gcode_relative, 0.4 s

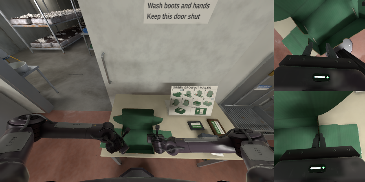R 404 -128 58, 57 -1 -82, -2 -100 0, 2. L 325 91 116, 26 -10 -96, -67 -73 -11, 47. Base. Head 0 45. Camera 134 0 819, 71 0 -71, 0 -100 0

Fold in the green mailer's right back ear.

T1 G91 G1 X0.0 Y0.0 Z0.0 A0.0 B0.0 C0.0 S3.3
T2 G91 G1 X16.5 Y22.1 Z-9.4 A-7.1 B-4.7 C28.7 S43.6
